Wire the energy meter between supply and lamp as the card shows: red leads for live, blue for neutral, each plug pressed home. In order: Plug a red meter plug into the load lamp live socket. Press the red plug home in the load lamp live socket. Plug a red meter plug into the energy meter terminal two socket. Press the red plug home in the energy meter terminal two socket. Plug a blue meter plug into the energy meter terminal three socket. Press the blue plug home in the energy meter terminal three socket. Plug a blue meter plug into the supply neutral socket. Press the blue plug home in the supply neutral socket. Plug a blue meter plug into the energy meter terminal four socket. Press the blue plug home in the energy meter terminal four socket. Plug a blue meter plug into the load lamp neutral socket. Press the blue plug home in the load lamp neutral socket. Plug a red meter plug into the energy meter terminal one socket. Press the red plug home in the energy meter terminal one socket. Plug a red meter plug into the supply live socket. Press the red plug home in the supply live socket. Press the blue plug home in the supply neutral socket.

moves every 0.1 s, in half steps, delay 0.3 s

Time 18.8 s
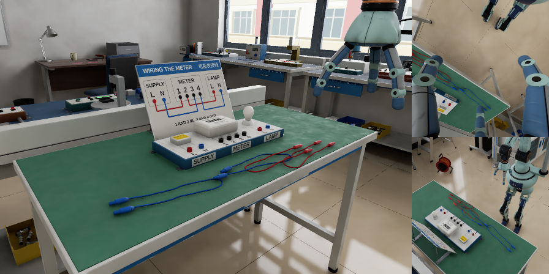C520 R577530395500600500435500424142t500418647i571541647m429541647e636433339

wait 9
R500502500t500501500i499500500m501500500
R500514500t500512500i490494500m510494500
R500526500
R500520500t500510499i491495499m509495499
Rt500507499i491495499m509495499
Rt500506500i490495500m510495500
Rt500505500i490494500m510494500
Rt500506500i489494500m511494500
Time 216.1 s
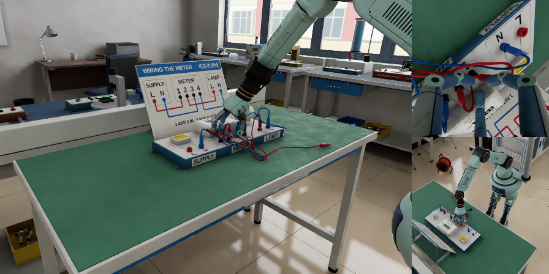C520 R514588495457590508418457539023t500481632i517510633m483510633e581473440

R499504501500502473500t500501499i498499499m502498499
R499504501501502475500t500500501i500500501m500500501
R499504501501500477500
R500502503501500480500
hold
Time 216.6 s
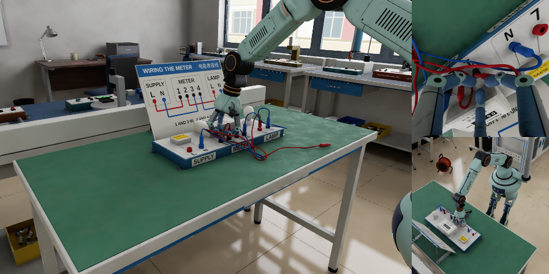C520 R514589496482598509411480540017t500484632i514508632m486508632e575478439

hold
hold
Rt500505500i495498500m504497500
hold
Rt500505500i495497500m505497500
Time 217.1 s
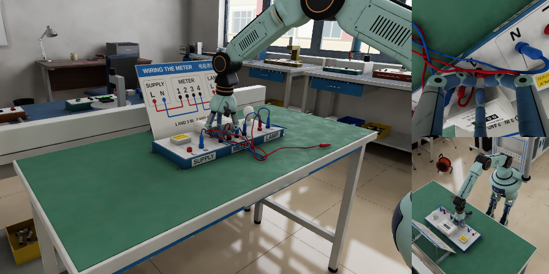C520 R515590497495599509409492540017t500484633i514508633m486508633e571483439

Rt500505500i495497500m505498500
Rt500505500i496497500m505498500
Rt500505500i495497500m505497500
Rt500501499i498499499m501499499
Rt500503498i496497497m504497497
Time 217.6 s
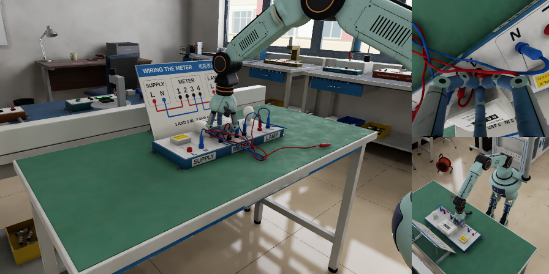C520 R515590497495599509409492540005t500490633i509505633m491505633e571483439

Rt500504497i495497496
Rt500504498
hold
hold
Ri496497497
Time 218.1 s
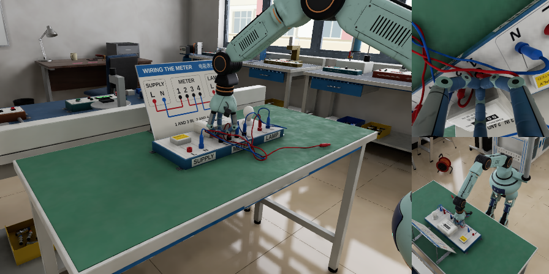C520 R515590497495599509409492540000t500492633i507504633m493504633e571483439

hold
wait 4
R500486500t500502498i497498497m503498497
R500470500t500496499i503501499m497502499
R500460500t500488501i509505499m491505499
R500460500t500487500i511506500m489506500
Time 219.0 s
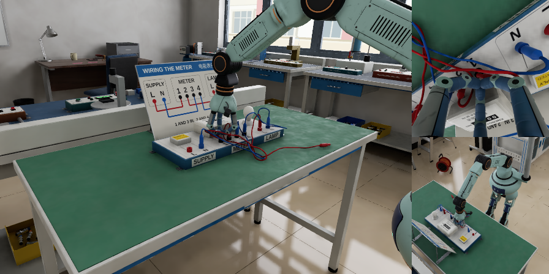C520 R515589497495599509409492540000t500493633i506504633m493504633e571483439

R500462500
R500464500
R500478500
hold
hold
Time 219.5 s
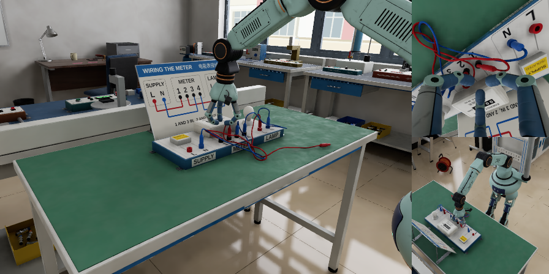C520 R515579497495599509409492540024t500479633i517510633m483510633e573478437

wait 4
R494498497503490492500t500491501i508505500m492505500
R489494494508478485500
R485494492509470478500t500493500
R485496490511464473500t500498499
R485498490509462472500
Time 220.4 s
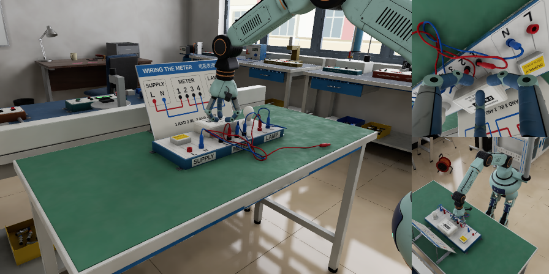C520 R514577496497599510408494538029t500477633i519511633m480511633e573478436

R483498491508462471500
R483498491505462468500
R485500490504464469500
R485502490503464468500
R485502490501464466500
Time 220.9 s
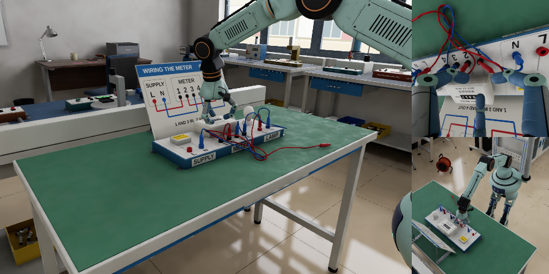C520 R511576494516597520401515505044t500470633i526515633m474515633e565484432

R485504490500466467500
R485504490498466466500
R488504490497472470500
R488506490497478476500
R493504496501488486500
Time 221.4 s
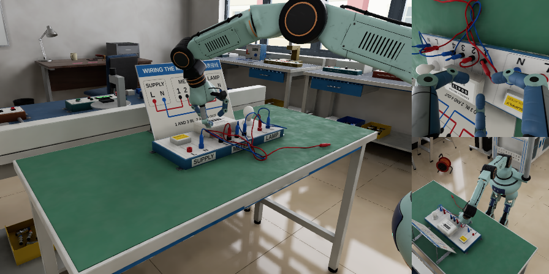C520 R507576492536588530414544473044t500470633i526515633m474515633e556497429

R499502499500496494500
hold
hold
hold
hold
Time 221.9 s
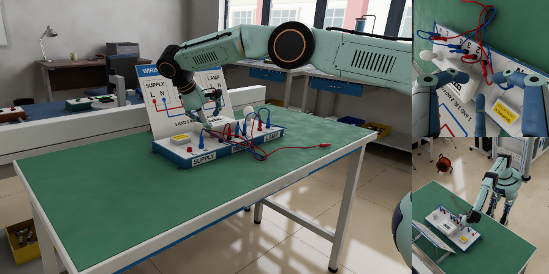C520 R505576490546582535429557459044t500470633i526515633m474515633e551510427

hold
R500514500
R500528500
R499536501
R499536501
R500536500
R500536500
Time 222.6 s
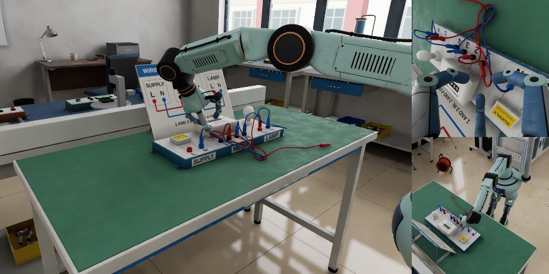C520 R505579490546582535429557459044t500470633i526515633m474515633e551511427

R500534500
R500528500t500502500i499499500m502499500
R504518504t500499500i497498498m503498498
R507508507t500504500i497498500m504498500
R510502510t500503499i498498499m502499499
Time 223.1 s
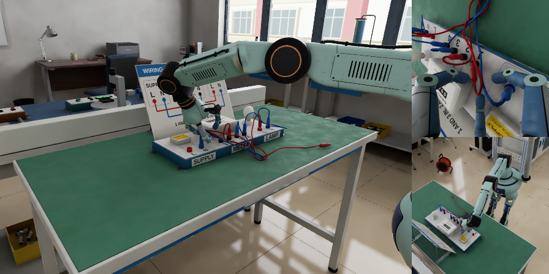C520 R505589490546582535429557459044t500470633i526515633m474515633e550518427

R510502510t500505500i497498501m503498501
R510502510t500501499i498499499m502499499
R510502510t500502499i495498498m504497498
R510504510t500503500i497499500m503498500
R510504510t500500501i499499500m501499500
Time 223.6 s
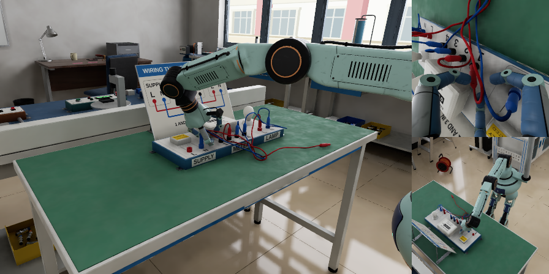C520 R507592492546582535429557459036t500474632i523513632m477513632e551518429

R508502509t500503501i498499501m502499501
R507502507t500499500i500499500m501500500
R504502504t500502499i496498499m503498499
R501500501t500501500i499500500m501500500
Rt500503499i497498499m503498499
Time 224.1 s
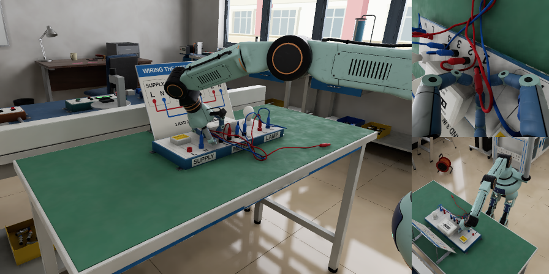C520 R509592495546582535429557459029t500477632i519511632m481511632e552516430

Rt500500501i500500501m500500501
Rt500502499i497498499m503498499
Rt500501500i499500500m500500501
Rt500501501i501501501m499501501
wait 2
R501500501
R504502502t500505500i496497500m504498500
hold
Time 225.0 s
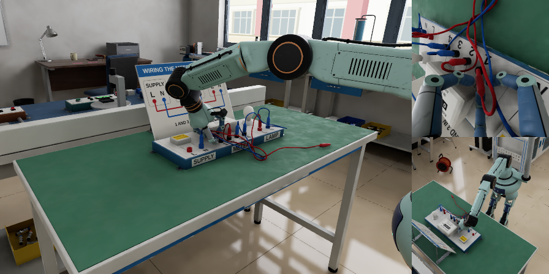C520 R510593496546582535429557459023t500480633i517510632m483510632e553516430

R501500501t500505500i496497500m504497500
Rt500499500i498499500m504497500
Ri500500499m504497500
Rt500499499i501500500m504498500
Ri501500500m505498500
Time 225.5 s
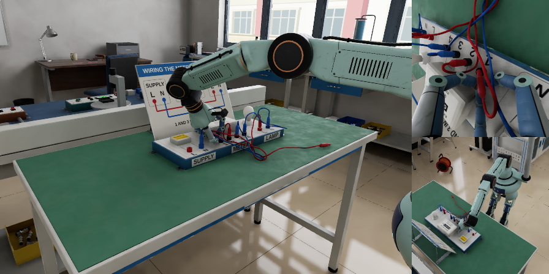C520 R511593496546582535429557459016t500484634i514508633m487508632e553515431

Rm505498500
Rm504497500
Rt500501500i499500500m501499500
Rt500503499i496498498m502499498
Rt500504498i495498497m503499496
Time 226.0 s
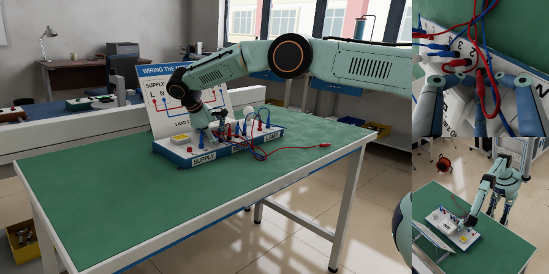C520 R511593496546582535429557459012t500483633i514508633m493504633e553515431

Rt500502499i497498498m502499498
Rt500502498m502499498
Rt500503498i497498498
Ri496497498m502498498
Rt500504498m503498498
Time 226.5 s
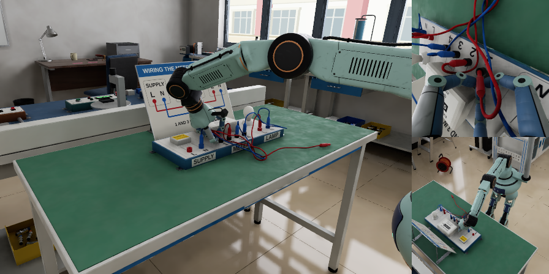C520 R511593496546582535429557459008t500484632i512507632m495503631e553515431

R500496497500500503500
R499492496500502506500i496497498
R497490494498504510500t500504498
R497490494498506513500i496496497
R500488494498510518500t500505498i495496497
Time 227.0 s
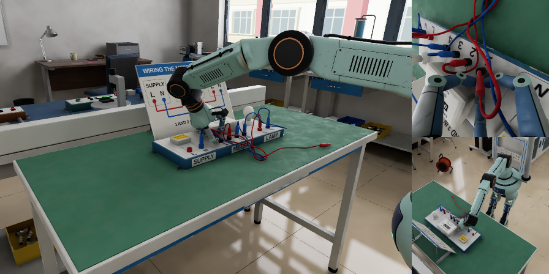C520 R511592496545582535428556459007t500484632i512507632m495502631e553514431

R500486494499512523500
R502484496498514524500i494496496m505498497
R502486496498516527500t500505497i493495496m506497497
R502488496499518528500t500505497
R503492497499518528500t500504498m504498498
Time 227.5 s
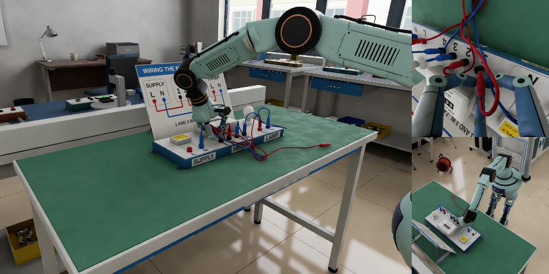C520 R510589494534589531417544465006t500485632i511508632m496502631e556502431

R506494500500518530500i495497497
R507494502502518528500t500503502i498498502m502500503
R507494502502520528500t500503502
R506496503505522528500t500504501i496498501
R507496504506522530500t500506499i494497499
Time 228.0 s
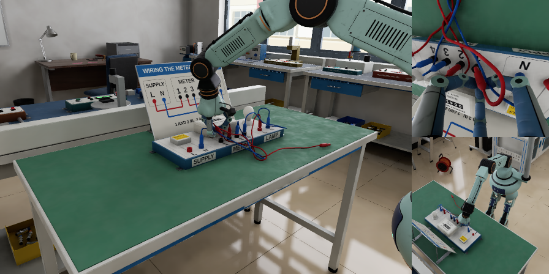C520 R510587493514595527404520480000t500488631i509505631m498501630e563487432

R510496505507520529500t500507498i493496498
R510498505507522529500t500508498i493495497
R510498505509522527500t500508498i492495497m503498498
R508500506509522524500t500509498
R508500506511520523500t500506495i493495494m506495495
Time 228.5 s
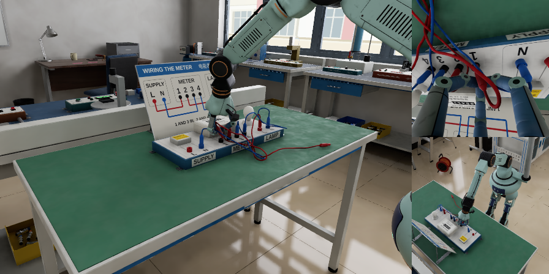C520 R512586494494594532400493501000t500491635i508506636m497502635e570476431

R511500506512520522500t500508493i489493491m509493492
R510500505511520520500t500509492i487493490m510492491
R508500503509518519500t500507495i490495493m508494494
R506500503509514516500i491495494m507494495
R504500502508512512500
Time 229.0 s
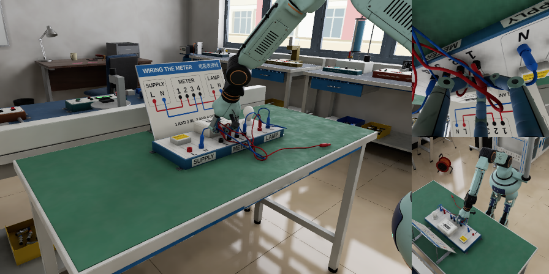C520 R514586496481588544406471518000t500493635i508504636m497504635e574470429

R501502501505508509500
R501500501503504506500
R501500501
Ri490495493
Ri490496494
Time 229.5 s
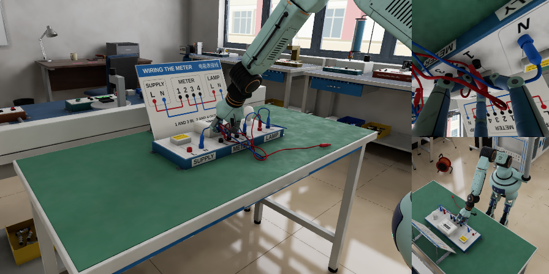C520 R515586497476582552413459525000t500493635i508504636m497504635e574469428

hold
hold
hold
R500500500501500501500i490495493m507493494
R499500501503502503500t500508494i489495492m508493493
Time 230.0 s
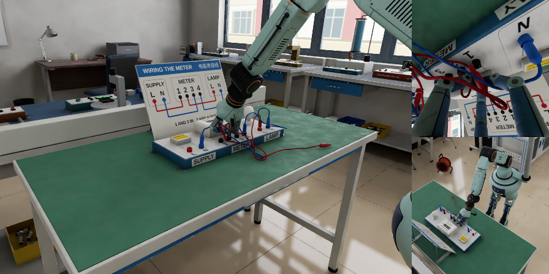C520 R515586497476582552413458526000t500493635i508504636m497504635e574469428

R498500504505502506500i488494492m509493493
R498500507505500509500i489495492m508493493
R498500507507500510500i488494492m509493493
R498498507508500512500t500509493i488494491m510492492
R497498508509500513500i487494490
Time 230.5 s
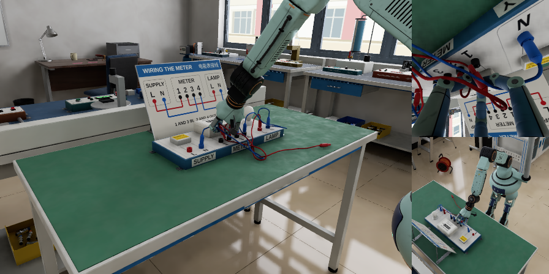C520 R514586497474579555414455525000t500493635i508504636m497504635e574469428

R497498508511500515500t500510493m511492491
R495498510511500515500
R496498507508500514500
R497500506507500513500
R498500507507500510500
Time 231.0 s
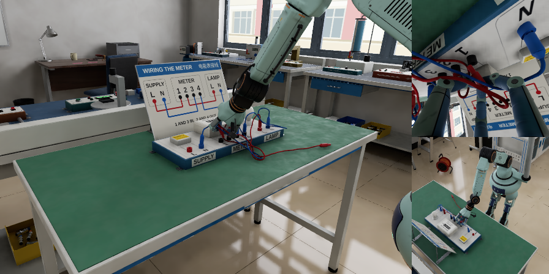C520 R513585499465571562420443520000t500494635i508503636m497504635e574470429

R498500504504500507500
R498500504503500506500
hold
hold
R500498500
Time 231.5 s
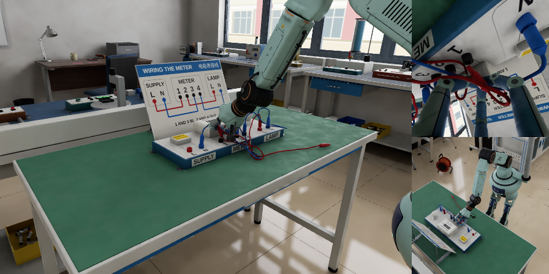C520 R512585501459564565426435517000t500494635i508503636m497504635e573471430

hold
hold
hold
hold
hold
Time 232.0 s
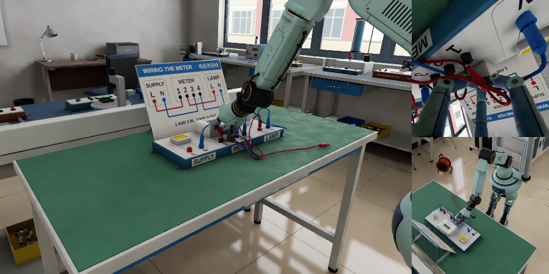C520 R512585501459563566426435516000t500494635i508503636m497504635e573471430

hold
hold
hold
hold
hold
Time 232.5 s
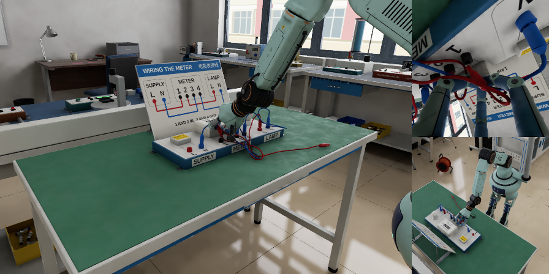C520 R512585501459563566426435516000t500494635i508503636m497504635e573471430

R500500500500502503500
R500500497500504506500
R502502496498506507500
R502502496498506510500
R503502497498506513500
